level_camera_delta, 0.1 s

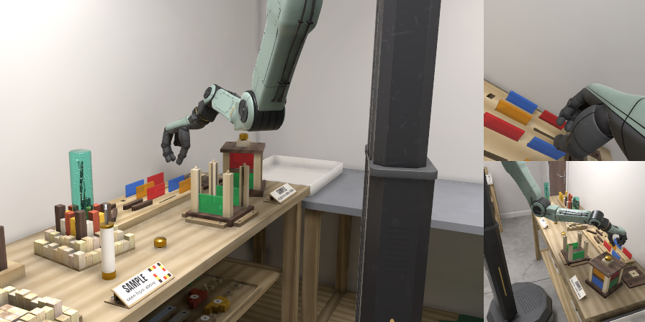R -217 358 1666, -14 99 9, -82 -17 55, 16, tips 20 39 149, 31 74 151, 8 74 149, -13 48 80. Base. Camera 467, 0 21 98, 100 -1 0

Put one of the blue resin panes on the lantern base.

R497534504500488501500t500500500i500500500m500500500r500500499 B500500500
